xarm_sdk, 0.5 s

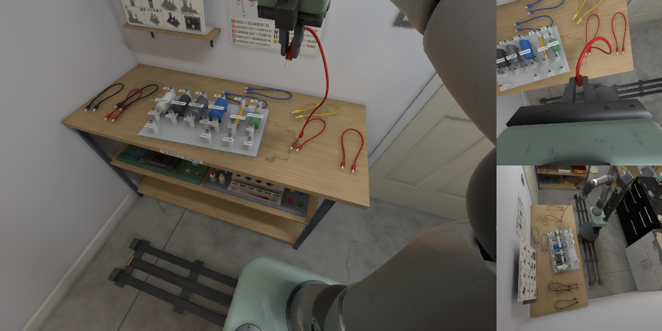R 442 229 1241, 37 -4 -93, -11 -99 0, 14. Base. Camera 2 174 1422, 56 19 -80, 32 -95 0
arm.set_servo_cartesian([442.4, 228.6, 1240.9, -179.8, -21.7, -6.4])
arm.set_gripper_position(105)
base.move(0.0, 0.0, 0.0)

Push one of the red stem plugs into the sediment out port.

arm.set_servo_cartesian([421.3, 290.4, 1313.4, -179.7, -32.2, -5.6])
arm.set_gripper_position(0)
